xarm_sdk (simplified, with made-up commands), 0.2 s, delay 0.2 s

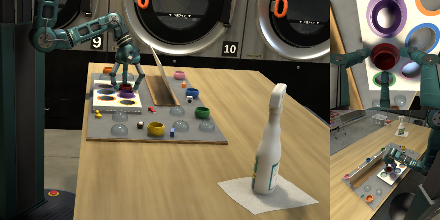R 282 171 61, -1 0 -100, -99 -10 1, 66, tips 0 -41 152, 36 21 153, -35 20 152. Base. Camera 1205 -1396 560, -41 86 -31, 89 45 8
arm.set_servo_cartesian([282.3, 170.6, 60.7, 179.6, -0.2, -84.0])
arm.set_gripper_position(377)
arm.move_thumb(0.0, -41.0, 152.4)
arm.move_index(35.7, 20.6, 152.6)
arm.move_middle(-35.5, 20.5, 152.3)
base.move(0.0, 0.0, 0.0)

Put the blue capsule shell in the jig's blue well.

arm.set_servo_cartesian([294.2, 179.7, 143.1, 179.7, -0.1, -84.0])
arm.set_gripper_position(380)
arm.move_thumb(0.0, -40.2, 152.4)
arm.move_index(35.0, 20.5, 152.5)
arm.move_middle(-35.7, 21.0, 152.2)
